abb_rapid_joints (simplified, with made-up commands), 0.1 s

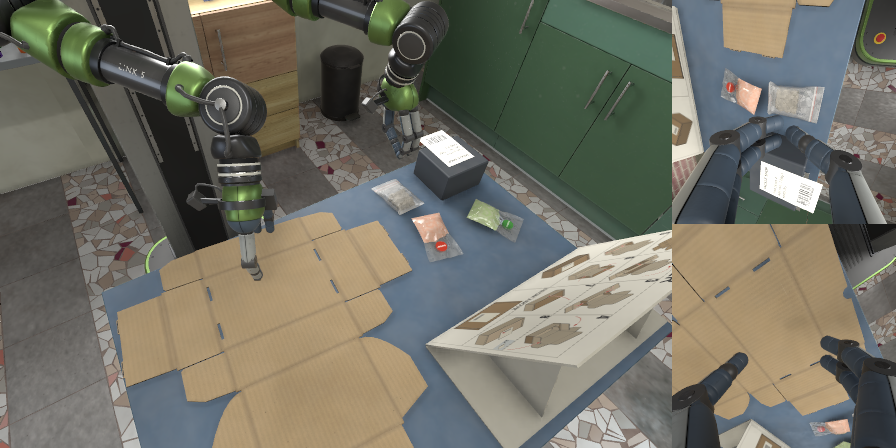R joints -41 7 73 -40 -68 -96, 466 24 114, 3 6 -100, -86 51 0, 79, tips 0 -49 146, 12 48 147, -12 48 147. L joints 29 -6 92 -10 -103 -30, 387 385 128, 34 1 -94, -94 0 -34, 3, tips 0 11 146, 12 -9 147, -12 -9 147. Torso joints 839. Base. Camera 854 -81 640, -54 36 -77, 52 85 3
T_ROB_R: MoveAbsJ [-40.8,7.1,73.2,-39.9,-67.6,-95.7], v10, fine, tool0;
T_ROB_R: g_MoveTo 79.4;
T_ROB_R: Set_thumb [0.0,-48.8,145.7];
T_ROB_R: Set_index [11.5,47.7,147.0];
T_ROB_R: Set_middle [-11.5,47.7,147.0];
T_ROB_L: MoveAbsJ [29.5,-6.0,92.0,-10.1,-103.2,-30.2], v10, fine, tool0;
T_ROB_L: g_MoveTo 2.7;
T_ROB_L: Set_thumb [0.0,10.6,145.6];
T_ROB_L: Set_index [11.5,-9.2,146.6];
T_ROB_L: Set_middle [-11.5,-9.2,146.6];
Set_torso [838.7];
Set_base [0.0,0.0,0.0];

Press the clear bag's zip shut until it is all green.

T_ROB_R: MoveAbsJ [-41.1,7.0,73.4,-40.1,-67.9,-95.4], v20, fine, tool0;
T_ROB_R: g_MoveTo 80.3;
T_ROB_R: Set_thumb [0.0,-49.6,146.0];
T_ROB_R: Set_index [11.5,48.3,147.0];
T_ROB_R: Set_middle [-11.5,48.3,147.0];
T_ROB_L: MoveAbsJ [29.9,-6.1,92.0,-10.0,-103.1,-30.6], v20, fine, tool0;
T_ROB_L: g_MoveTo 2.5;
T_ROB_L: Set_thumb [0.0,10.2,145.7];
T_ROB_L: Set_index [11.5,-9.5,146.7];
T_ROB_L: Set_middle [-11.5,-9.5,146.7];
Set_base [1.5,-3.8,0.4];
